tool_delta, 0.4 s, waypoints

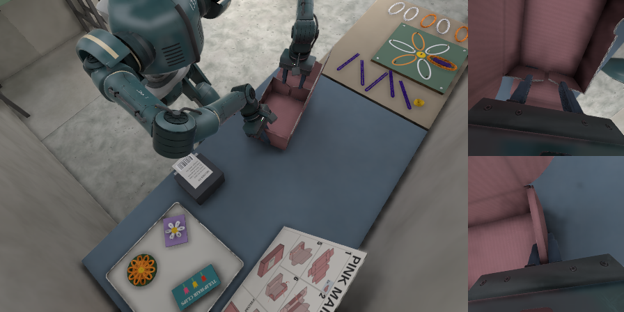R 96 756 437, 43 87 -23, -47 0 -89, 9. L 196 699 645, 2 100 -2, -89 3 45, 53. Base. Camera 782, -3 90 44, 100 4 0

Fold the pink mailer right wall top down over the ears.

R496504513492504500517 L499500509499500500501 B500500500
